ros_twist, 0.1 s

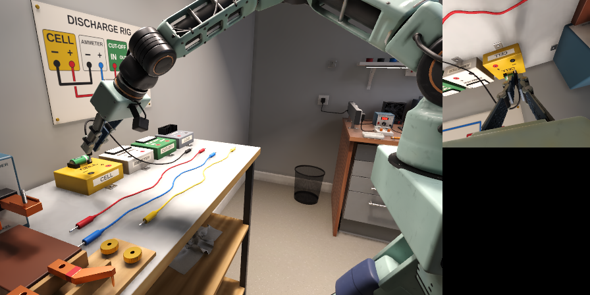R 722 13 124, 68 -4 -73, 9 100 2, 11. Base. Camera 251 452 298, 30 -91 -30, -95 -32 2

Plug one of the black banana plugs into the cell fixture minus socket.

twist: {linear: {x: 0.005, y: -0.004, z: -0.044}, angular: {x: -0.06, y: -0.06, z: 0.08}}
gripper: {position: 0.000}
cmd_vel: {linear: {x: 0.000, y: 0.000}, angular: {z: 0.00}}
